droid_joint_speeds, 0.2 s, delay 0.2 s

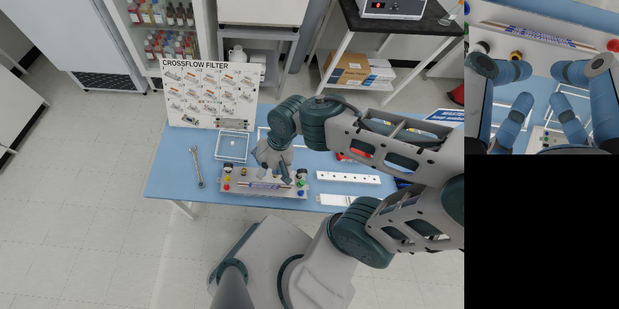R joints -4 -81 -4 127 1 57 -12, 251 292 181, 1 0 -100, -12 99 0, 35, tips 0 -27 157, 27 0 157, 0 26 157, -26 0 157. Torso joints 592. Base. Head 43 62. Camera -13 207 744, 34 32 -89, 69 -73 0

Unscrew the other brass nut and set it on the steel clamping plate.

[0.66, -0.86, 0.60, -0.66, 0.04, 0.09, 2.18, 0.78, 0.000, 0.000, 0.000, 0.000, 0.000, 0.000, 0.000, 0.000, 0.000, 0.000, 0.000, 0.000, 0.004, 0.000, 0.000, 0.00, 0.00, 0.00]
